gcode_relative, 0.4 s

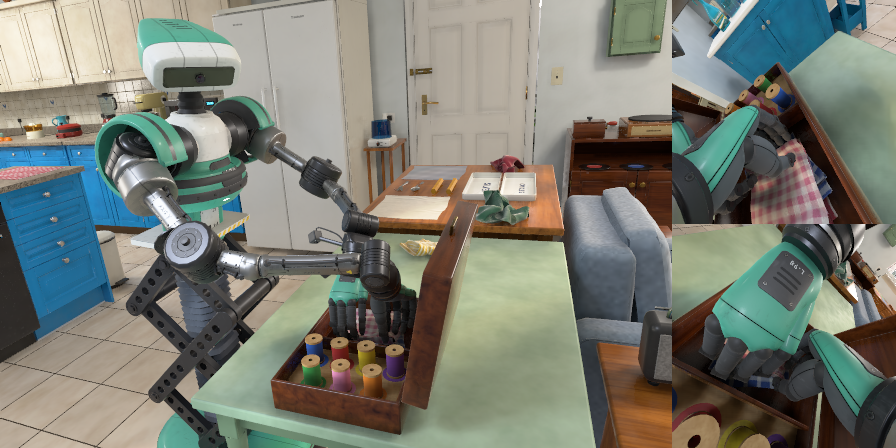R 571 -198 51, -1 -1 -100, 0 100 -1, 20, tips 15 30 124, 21 65 125, 4 64 125, -13 65 121, -28 67 110. L 482 -200 46, 2 0 -100, -1 100 0, 20, tips 15 -30 124, 21 -64 125, 4 -65 126, -13 -65 122, -28 -67 109. Base. Camera 810 -987 564, -37 87 -32, 93 36 -9

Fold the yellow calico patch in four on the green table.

T1 G91 G1 X0.5 Y-9.3 Z24.9 A0.0 B0.0 C0.0 S19.9
T2 G91 G1 X0.4 Y-9.3 Z24.9 A0.0 B0.0 C0.0 S19.9
